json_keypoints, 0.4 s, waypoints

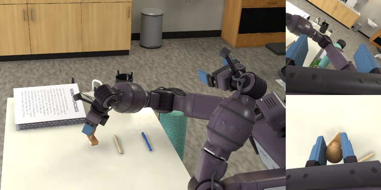R 859 -304 86, 35 -20 -92, -48 -88 1, 29. L 474 -66 421, 28 -96 -7, -91 -29 28, 94. Camera 1036 1094 950, -24 -86 -45, -97 25 4
{"right": {"points": [817.7, -280.2, 195.5, 871.3, -282.2, 85.3, 847.6, -325.6, 85.7]}, "left": {"points": [440.3, 48.5, 429.1, 421.9, -82.8, 436.8, 526.2, -49.8, 404.5]}}

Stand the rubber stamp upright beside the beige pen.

{"right": {"points": [827.6, -268.2, 174.1, 874.6, -282.9, 64.2, 865.1, -300.4, 64.3]}, "left": {"points": [439.8, 48.6, 429.5, 421.3, -82.7, 437.3, 525.6, -49.8, 405.1]}}
